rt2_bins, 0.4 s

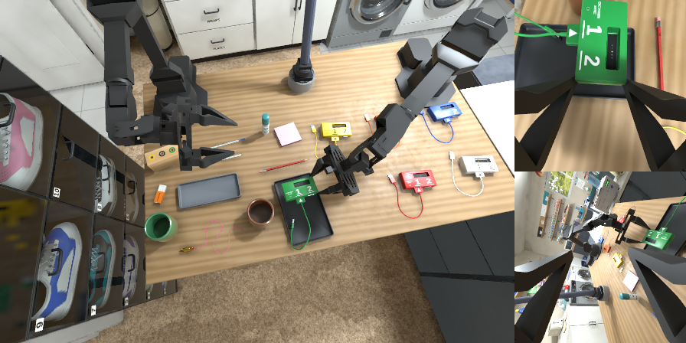R 406 -250 314, -3 97 -25, 49 -21 -84, 66. L 441 -20 60, 15 -58 -80, -98 -19 -4, 54. Camera 657 -199 748, -37 0 -93, 7 100 -3

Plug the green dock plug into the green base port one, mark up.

0 128 128 128 128 128 128 1 127 127 117 126 135 129 61
